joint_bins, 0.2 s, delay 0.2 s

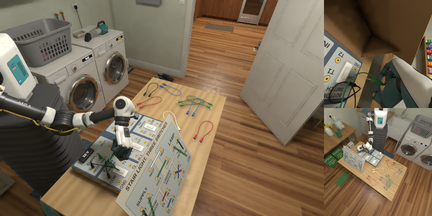R joints 37 -7 69 -61 -107 20, 479 -314 164, -58 -39 -71, 61 -79 -7, 1, tips 18 35 106, 18 57 108, 7 45 62, -10 43 55, -22 42 51. Torso joints 445. Base. Camera 617 -744 830, 9 73 -67, 99 -10 3

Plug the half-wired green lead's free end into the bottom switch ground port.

131 137 101 120 128 132 0 128 129 127 128 127 128 128 128 128 128 128 128 128 128 128 128 128 128 128
